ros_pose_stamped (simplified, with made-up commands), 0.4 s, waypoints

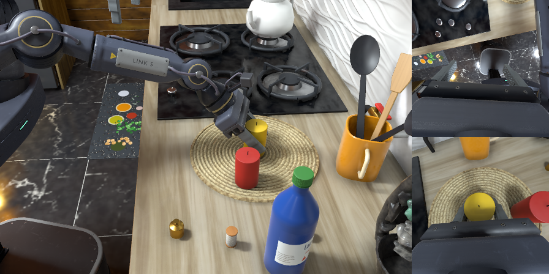R 740 139 45, 71 0 -71, 0 -100 0, 51. L 391 264 283, 0 0 -100, 0 -100 0, 110. Camera 761 -578 628, -16 76 -63, 98 21 0
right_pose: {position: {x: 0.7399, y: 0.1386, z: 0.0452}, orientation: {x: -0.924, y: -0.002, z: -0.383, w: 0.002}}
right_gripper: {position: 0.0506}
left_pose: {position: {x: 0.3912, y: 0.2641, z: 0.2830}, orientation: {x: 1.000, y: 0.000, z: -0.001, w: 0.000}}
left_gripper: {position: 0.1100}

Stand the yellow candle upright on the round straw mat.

right_pose: {position: {x: 0.7400, y: 0.1384, z: 0.0441}, orientation: {x: -0.924, y: -0.002, z: -0.383, w: 0.001}}
right_gripper: {position: 0.0786}
left_pose: {position: {x: 0.3910, y: 0.2641, z: 0.2830}, orientation: {x: 1.000, y: 0.000, z: -0.001, w: 0.000}}
